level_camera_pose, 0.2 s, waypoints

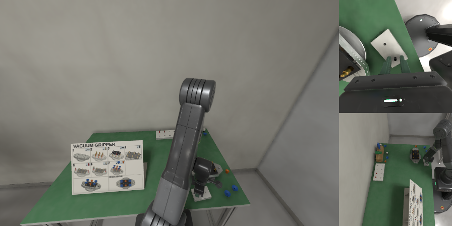R 162 714 347, 0 100 0, -34 0 -94, 24. Base. Camera 1601, 0 49 87, 100 0 0
R540678337500600500466500406024 B500500500

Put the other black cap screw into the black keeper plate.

R540679337500600500466500406002
